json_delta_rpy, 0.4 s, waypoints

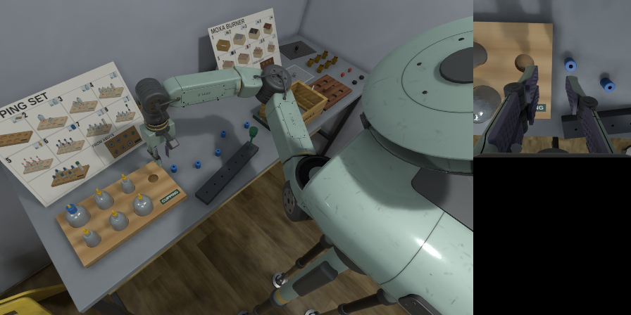R 651 180 932, 1 0 -100, 3 -100 0, 33. Base. Camera 164 408 1610, 39 -48 -79, -68 -73 11

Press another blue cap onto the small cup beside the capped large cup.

{"arm": {"position": {"x": -1.6, "y": -34.2, "z": -56.0}, "rotation": {"roll": -0.3, "pitch": 0.5, "yaw": -1.3}}}
